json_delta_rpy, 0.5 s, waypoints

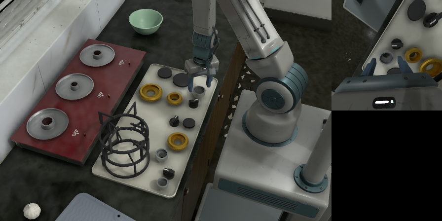R 330 -196 59, 1 0 -100, 76 65 1, 62. Camera 100 828 1067, 22 -64 -74, -94 -34 1

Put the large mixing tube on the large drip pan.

{"arm": {"position": {"x": -0.6, "y": -0.4, "z": -29.3}, "rotation": {"roll": 0.0, "pitch": 0.0, "yaw": 0.1}}}
